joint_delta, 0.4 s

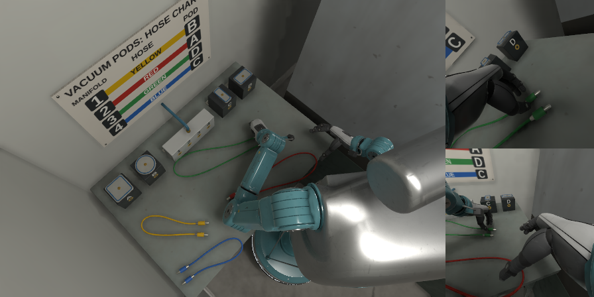R joints -4 9 -32 134 12 -72 46, 324 14 131, -6 63 -77, 100 8 -1, 96, tips 15 -12 123, 21 106 124, 4 106 125. L joints 5 24 -25 118 -7 -81 52, 425 224 36, 6 -3 -100, -94 -34 -4, 25, tips 15 -27 125, 24 -67 125, 7 -66 125. Torso joints 399. Base. Camera -52 426 1181, 35 -4 -94, -10 -100 1

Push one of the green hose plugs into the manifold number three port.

R500500501500501500500500 L508489496453505518497496t500497500i500503500m500503500 B500500500
